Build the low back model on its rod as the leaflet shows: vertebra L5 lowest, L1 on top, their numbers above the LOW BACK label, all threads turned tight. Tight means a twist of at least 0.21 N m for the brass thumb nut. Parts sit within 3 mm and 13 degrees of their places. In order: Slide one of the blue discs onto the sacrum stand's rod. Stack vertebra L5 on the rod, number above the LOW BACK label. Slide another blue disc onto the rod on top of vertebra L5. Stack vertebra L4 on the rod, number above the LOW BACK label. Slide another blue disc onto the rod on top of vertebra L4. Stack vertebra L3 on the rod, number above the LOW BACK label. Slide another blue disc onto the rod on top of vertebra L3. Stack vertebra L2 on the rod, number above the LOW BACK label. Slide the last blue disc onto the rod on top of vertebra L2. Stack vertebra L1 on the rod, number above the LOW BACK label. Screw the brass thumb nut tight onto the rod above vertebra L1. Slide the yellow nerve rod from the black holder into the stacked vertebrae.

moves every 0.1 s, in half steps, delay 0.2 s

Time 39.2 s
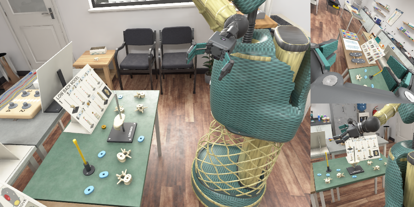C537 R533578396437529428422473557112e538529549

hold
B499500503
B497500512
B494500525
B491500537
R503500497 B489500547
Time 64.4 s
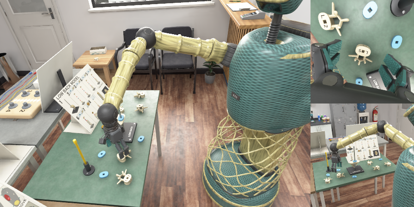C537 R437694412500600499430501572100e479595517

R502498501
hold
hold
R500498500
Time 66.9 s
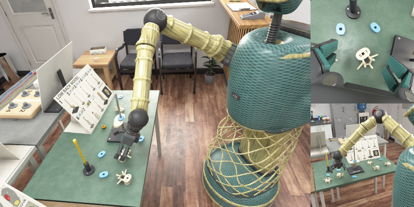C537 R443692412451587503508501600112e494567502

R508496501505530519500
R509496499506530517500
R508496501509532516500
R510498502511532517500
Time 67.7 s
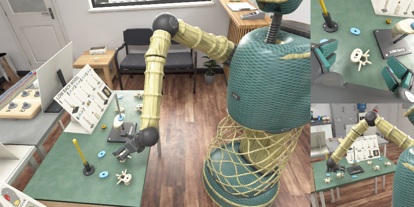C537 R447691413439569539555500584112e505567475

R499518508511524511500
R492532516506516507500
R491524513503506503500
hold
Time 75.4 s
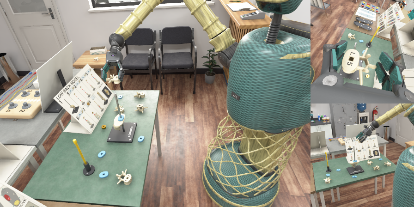C537 R432629481492558419401500510080e529536576

R494502421
R495500419
R498508444
R498518471
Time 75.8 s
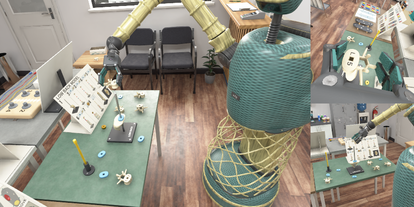C537 R431630467492559419400500510080e525535569

R499518491
R501514498
hold
R502502501500502500500
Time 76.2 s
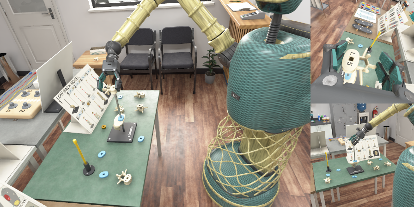C537 R430633461492558419401500510080e521537565

R500500500
hold
R500502500
R501520498
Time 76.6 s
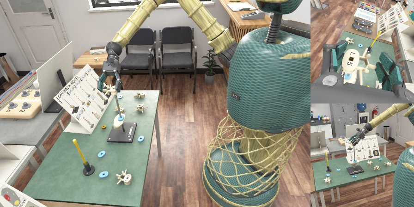C537 R431634461491558419401500511080e521538565

R501544498
R500572500
R501596498
R501604498
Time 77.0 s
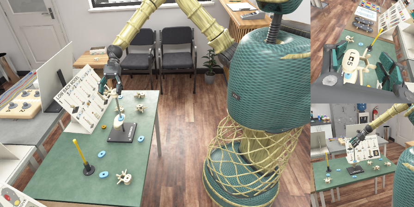C537 R430640462491558419401500511080e518540566

R503604499
R503602499
R503598499
R503572499
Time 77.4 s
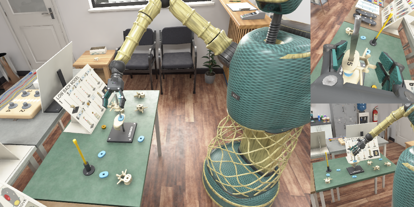C537 R431661462491558419401500511080e507553570

R503542499
R503516499
hold
hold
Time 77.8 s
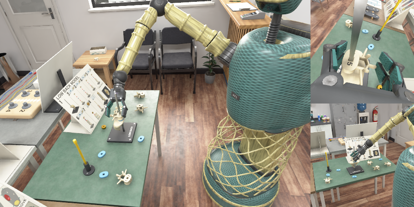C537 R431677461491558419401500511080e500565573

R500500500500500500500
hold
R501500498
hold
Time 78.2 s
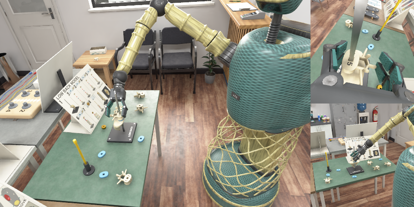C537 R430677461491558419401500511080e500565573

R500500500
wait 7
R501500498500500500517
hold
hold
hold
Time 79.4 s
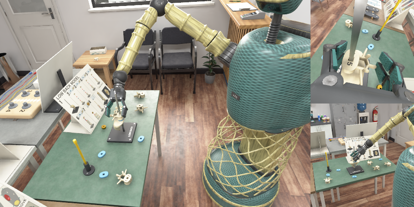C537 R430677461491558419401500511082e500565573

R501496503
R504484523
R510470547500500500488
R527460558500502500500
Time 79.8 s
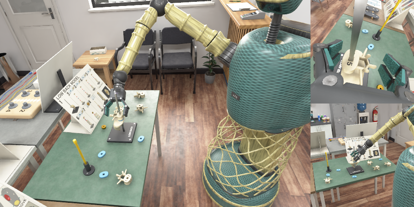C537 R430677462491558419401500511097e500565573

R547464555503506499500
R571480532503512499500
R591500507503518499500
R598518491503520499500
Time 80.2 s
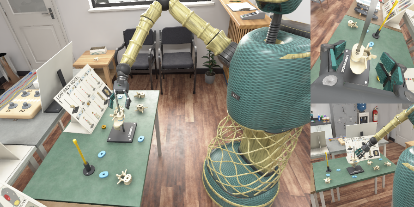C537 R436670473489558419401500513085e509558582

R592528478503520499500
R576540465503518499500
R558546456503516499500e464610548
R540548453501514498500e455598517
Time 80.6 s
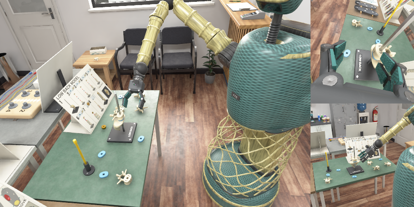C537 R456673472477559423404500528085e515565600

R522546448500512500500e449578487
R512548447500510500500e446560466
R503554448500508500500e446558458
R493558452
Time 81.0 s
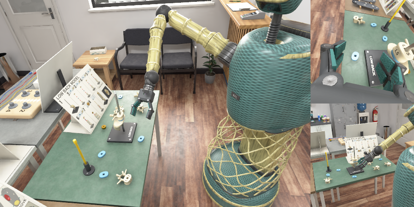C537 R465683461469561427408500539085e506586604

R492542471
R497516490498500499500
hold
hold
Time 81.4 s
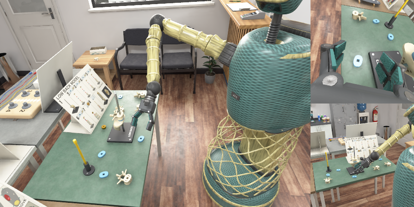C537 R465694452466561428410500543085e496597596

R495520490500500500464
R492538482
R492546482
R494542483
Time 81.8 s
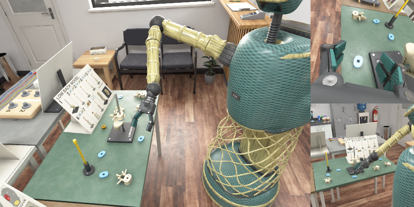C537 R464695451466560428410500543084e495599596

R495536485
R496530488
R498516493
hold
